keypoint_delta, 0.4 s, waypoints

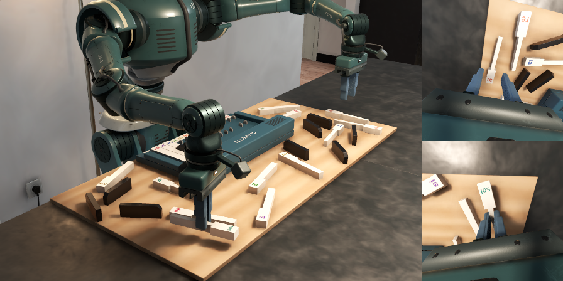R -18 534 853, -1 100 -1, -42 -2 -91, 9. L 412 492 1495, 0 100 1, -66 1 -75, 40. Base. Camera 587, 0 40 92, 100 1 0

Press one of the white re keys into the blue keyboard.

R501447500495499492503499508 B500500500
